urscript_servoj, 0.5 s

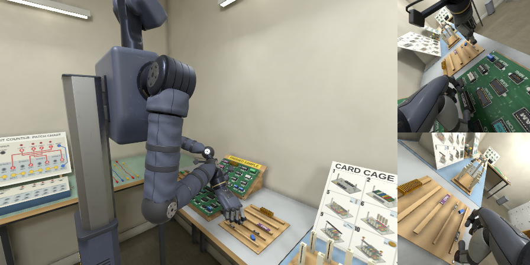R joints -13 4 -21 107 -37 -105 104, 320 -230 35, 0 0 -100, 2 -100 0, 21, tips 17 22 106, 17 71 108, 6 44 74, -10 40 66, -21 39 60. L joints 42 19 -79 74 76 -44 -48, 445 -26 23, 0 0 -100, -1 100 0, 29, tips 17 -17 107, 16 -77 108, 6 -45 63, -10 -43 56, -22 -42 51. Torso joints 861. Base. Camera -169 -650 506, 60 78 -18, 79 -61 0
servoj([-0.2280, 0.0641, -0.3661, 1.8685, -0.6460, -1.8303, 1.8220]) # right
rq_move(200) # right
set_thumb([0.017, 0.022, 0.106]) # right
set_index([0.017, 0.071, 0.108]) # right
set_middle([0.006, 0.044, 0.074]) # right
set_ring([-0.010, 0.040, 0.066]) # right
set_little([-0.021, 0.039, 0.060]) # right
servoj([0.7361, 0.3345, -1.3746, 1.2906, 1.3184, -0.7645, -0.8353]) # left
rq_move(179) # left
set_thumb([0.017, -0.017, 0.107]) # left
set_index([0.016, -0.077, 0.108]) # left
set_middle([0.006, -0.045, 0.063]) # left
set_ring([-0.010, -0.043, 0.056]) # left
set_little([-0.022, -0.042, 0.051]) # left
set_torso([0.861])
set_base([0.000, 0.000, 0.0000])

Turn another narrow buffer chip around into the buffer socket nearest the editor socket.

servoj([-0.2208, 0.0460, -0.3572, 1.7757, -0.6465, -1.7673, 1.8724]) # right
rq_move(202) # right
set_thumb([0.017, 0.024, 0.106]) # right
set_index([0.017, 0.069, 0.108]) # right
servoj([0.7282, 0.3245, -1.3730, 1.2629, 1.3338, -0.7606, -0.8717]) # left
rq_move(219) # left
set_thumb([0.016, -0.023, 0.105]) # left
set_index([0.017, -0.069, 0.106]) # left
set_base([0.000, 0.000, -0.0002])
